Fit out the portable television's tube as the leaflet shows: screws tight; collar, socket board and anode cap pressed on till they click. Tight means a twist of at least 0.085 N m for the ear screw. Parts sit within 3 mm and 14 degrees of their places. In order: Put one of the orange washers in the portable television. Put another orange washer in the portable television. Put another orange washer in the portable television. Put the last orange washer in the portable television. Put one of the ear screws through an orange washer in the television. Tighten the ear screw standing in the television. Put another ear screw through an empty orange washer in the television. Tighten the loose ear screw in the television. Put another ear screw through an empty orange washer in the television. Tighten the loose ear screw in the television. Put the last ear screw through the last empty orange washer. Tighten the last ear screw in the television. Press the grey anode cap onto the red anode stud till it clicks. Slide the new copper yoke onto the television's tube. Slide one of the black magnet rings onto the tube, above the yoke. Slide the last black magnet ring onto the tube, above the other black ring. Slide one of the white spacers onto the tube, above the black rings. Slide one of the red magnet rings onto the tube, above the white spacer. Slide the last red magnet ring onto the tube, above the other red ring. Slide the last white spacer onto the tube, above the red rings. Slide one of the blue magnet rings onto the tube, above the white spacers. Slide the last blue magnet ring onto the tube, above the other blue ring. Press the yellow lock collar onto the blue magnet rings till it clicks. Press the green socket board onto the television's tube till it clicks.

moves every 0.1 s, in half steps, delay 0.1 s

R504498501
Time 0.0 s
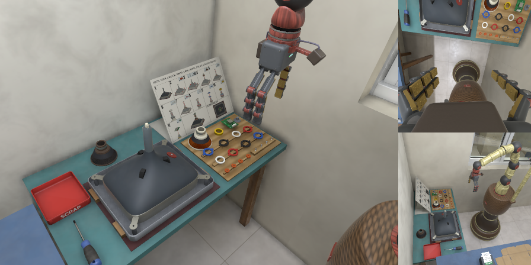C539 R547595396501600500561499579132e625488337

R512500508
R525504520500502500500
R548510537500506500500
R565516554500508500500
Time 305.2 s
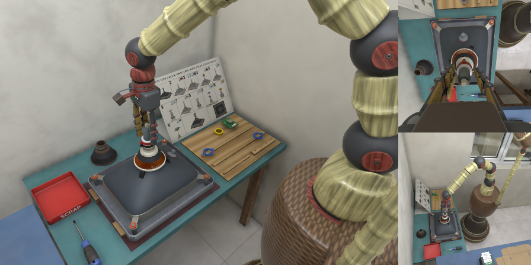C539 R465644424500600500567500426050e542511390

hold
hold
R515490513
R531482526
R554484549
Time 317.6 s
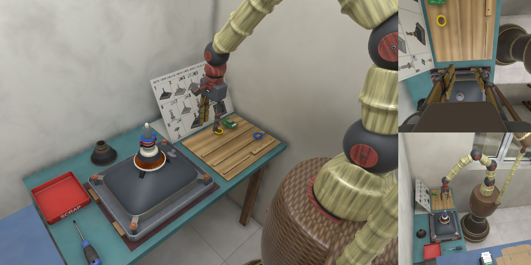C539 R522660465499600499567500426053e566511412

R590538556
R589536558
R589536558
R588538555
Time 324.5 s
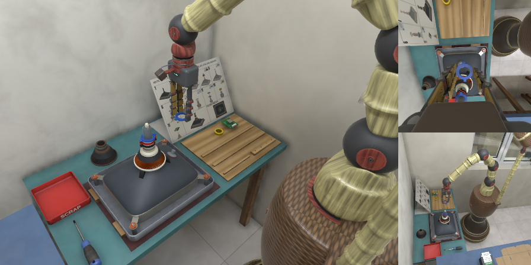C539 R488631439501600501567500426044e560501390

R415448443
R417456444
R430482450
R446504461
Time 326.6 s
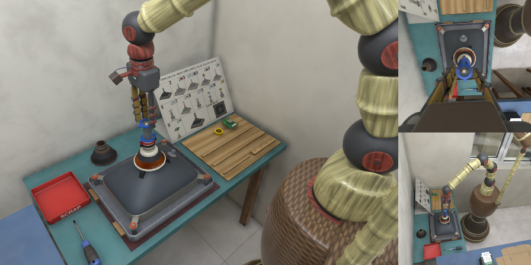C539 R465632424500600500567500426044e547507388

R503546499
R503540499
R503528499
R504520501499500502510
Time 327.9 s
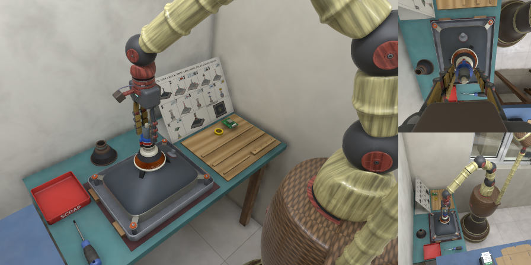C539 R465642425500600500567500426053e544510390

R561486553
R577496571
R582512582
R578526584501500498497
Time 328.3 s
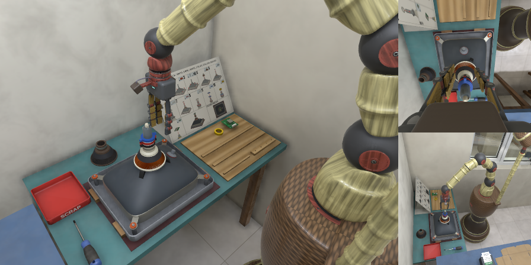C539 R481642440499600499567500426053e551508395

R572542582
R568550582
R566554581
R567554584
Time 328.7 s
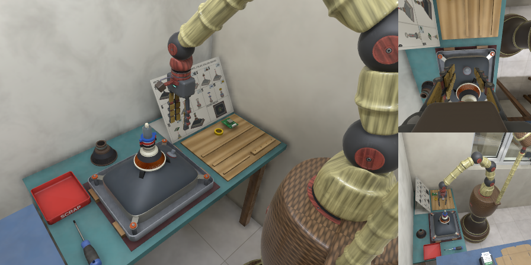C539 R493652454500600499567499426050e553511405

R566554585
R564554584
R565554582
R565554582
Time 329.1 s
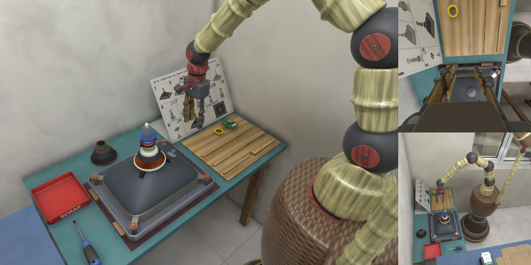C539 R506663472500600499567499426050e555518417

R565552582
R563554581
R563554581
R563554581
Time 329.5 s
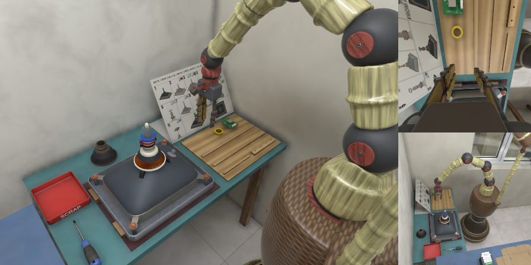C539 R521676490500600498567499426050e558527430

R563554581
R561556577
R550558565
R535556545504498501500
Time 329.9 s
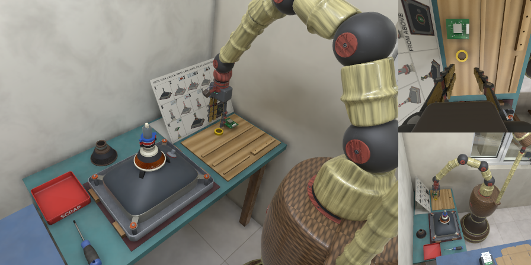C539 R532687504500600498567499426050e563538442

R516546523
R506530506
R500514500
R499502497
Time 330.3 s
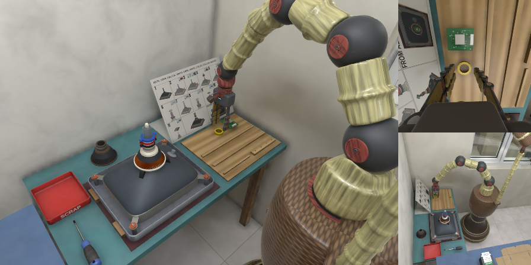C539 R534695507500600500568500426050e563544446

hold
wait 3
R499496497
R498496496
hold
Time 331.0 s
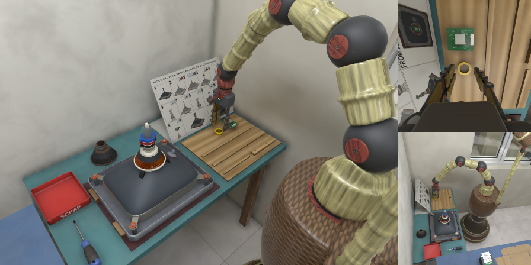C539 R534695507500600500568500426050e563544446

hold
hold
R501514498
R501532498
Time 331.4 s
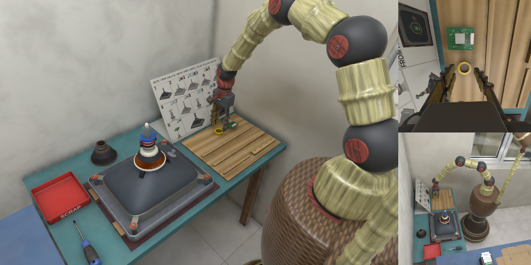C539 R534696507500600500568500426050e563545446

R499536497
R498524499
R499510497
R502502497
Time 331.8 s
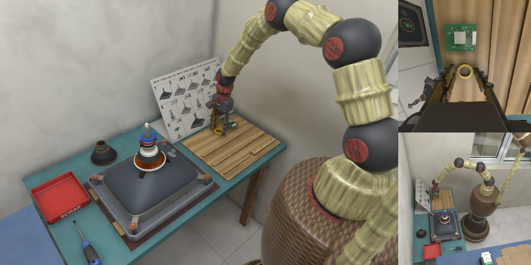C539 R533702507500600500568500426050e562549448

hold
R502496497500500500481
hold
hold
hold
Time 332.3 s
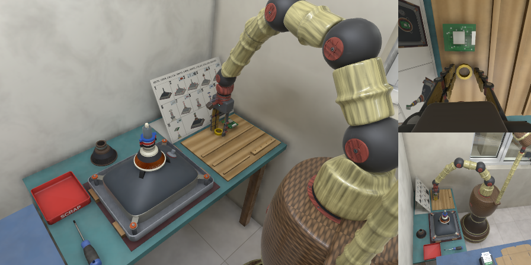C539 R534702507500600500568500426050e562549448

hold
hold
hold
hold
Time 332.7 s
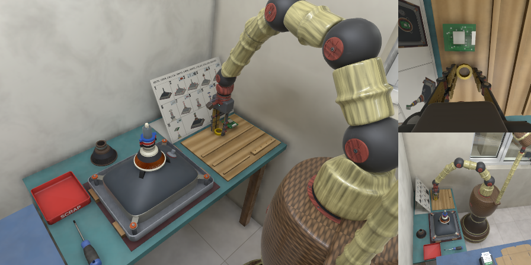C539 R534702507500600500568500426042e562549448

hold
hold
R499476497
R496454492
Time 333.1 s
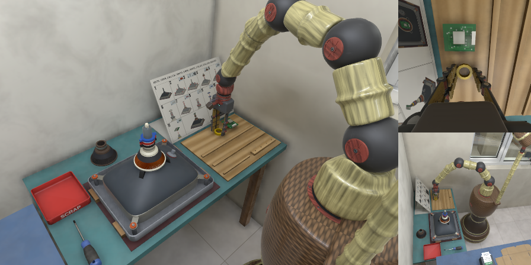C539 R534702507500600500568500426042e562549448

R481430475
R466422453
R452420439
R443424430
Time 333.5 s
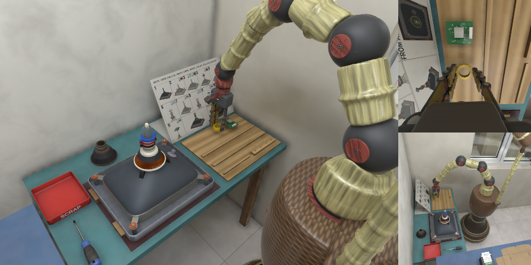C539 R528687500500600501568501426042e560536439

R441428426
R442428429
R443430428
R443428428
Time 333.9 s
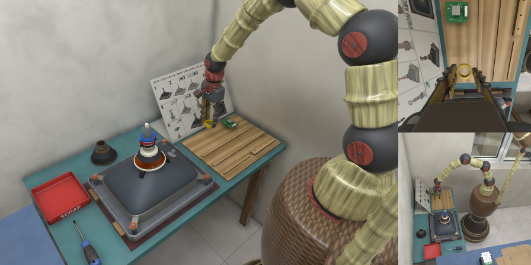C539 R517674487500600501568501426042e557525427

R444428426
R443428428
R443428428
R442426429
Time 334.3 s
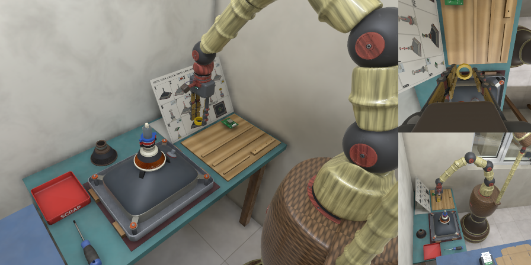C539 R505660473500600501568501426042e556516414

R442428429
R444428429
R444428429
R443426430
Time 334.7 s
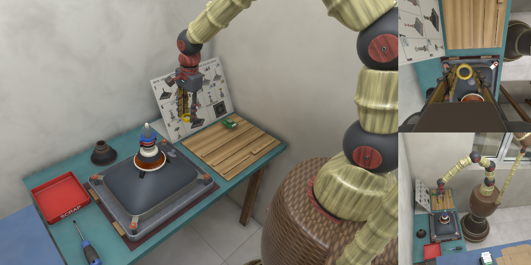C539 R493646458500600501568501426042e555509403

R444428429
R444428429
R443430428
R440432428
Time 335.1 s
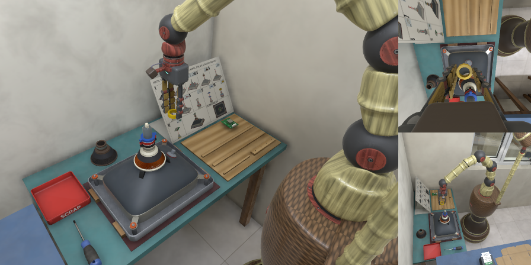C539 R481632444500600501568501426042e555504394

R439438425
R439450425497500501500
R448478434
R460504449
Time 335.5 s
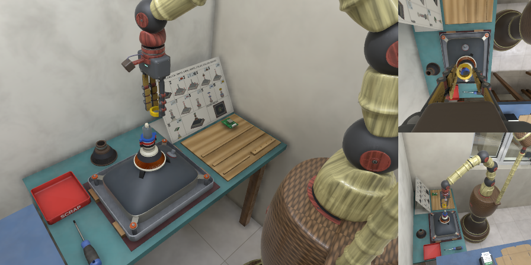C539 R468621429500600501568500426042e552503387

R479522471
R494522491
R504514501
hold
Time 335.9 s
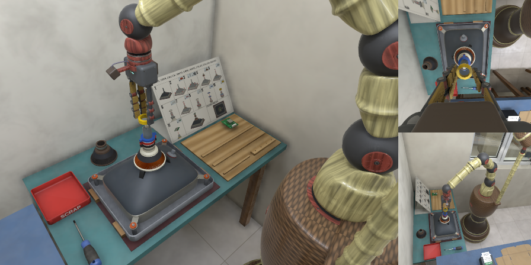C539 R464625424501600500568500426042e549505387

hold
hold
hold
hold
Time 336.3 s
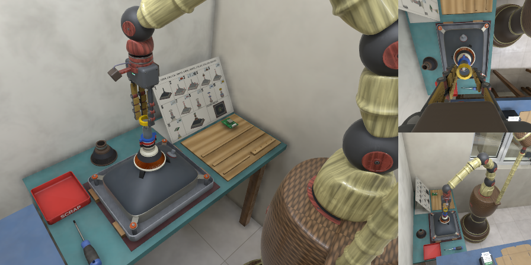C539 R464625424500600500568500426042e549505387

R503496502
R505496503
hold
hold
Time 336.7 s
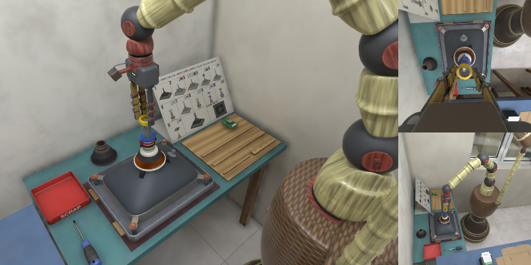C539 R464625424500600500568500426042e549505387

hold
R503508499
R504522501
R504532501
R503534502
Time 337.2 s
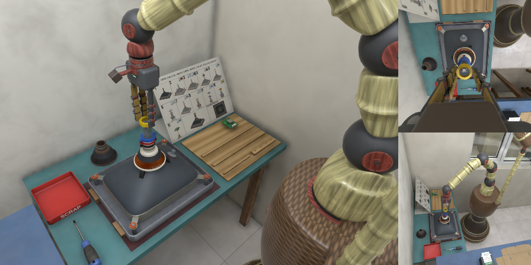C539 R465630424500600500568500426042e548506388

R503536499
R503538499
R503530499
R504520501
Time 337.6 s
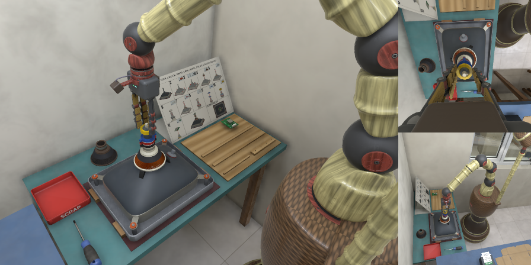C539 R465637424500600500568500426042e545509389

hold
R504500501
hold
hold
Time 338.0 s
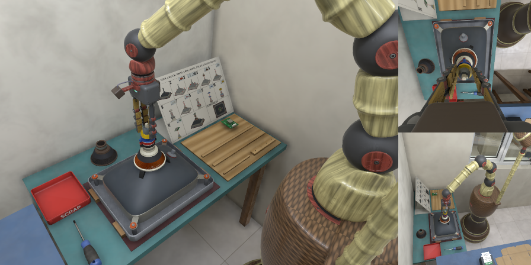C539 R465639424500600500568500426042e545509389

R503502499
R503508499
R503512499
R503514499
R503518499
